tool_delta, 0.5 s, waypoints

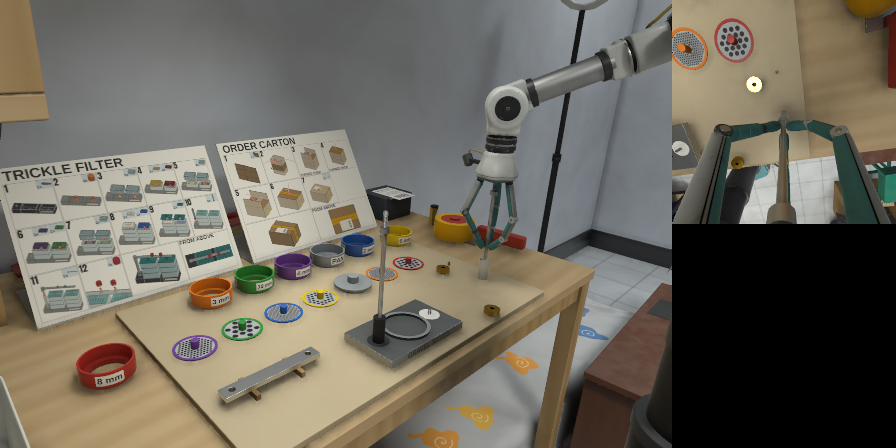R 337 386 983, 0 100 0, 100 0 5, 9, tips 0 -12 199, 9 5 198, -9 5 198. Base. Camera 1301, 1 33 94, 100 -2 0

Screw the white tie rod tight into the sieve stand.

R500500501500500500491t500517494i480488492m519489492 B500500500
